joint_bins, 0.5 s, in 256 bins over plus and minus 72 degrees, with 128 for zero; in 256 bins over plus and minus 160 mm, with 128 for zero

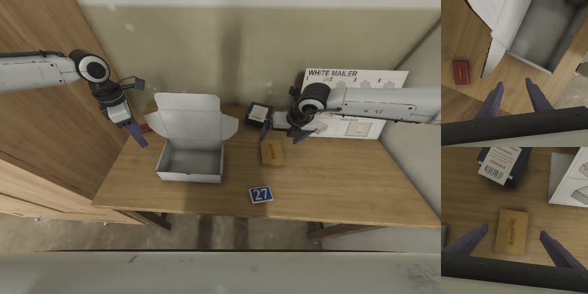R joints 95 46 -112 101 -107 63 -113, 539 -238 96, 30 -3 -95, -10 -100 0, 128. L joints 105 50 -116 91 101 -74 -21, 504 296 144, 2 -3 -100, -86 -52 0, 55. Torso joints 400. Base. Head 0 53. Camera 145 0 561, 61 0 -80, 0 -100 0

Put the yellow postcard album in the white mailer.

128 128 128 128 128 128 128 255 128 133 130 119 129 121 79 109 128 128 128 128 128 128
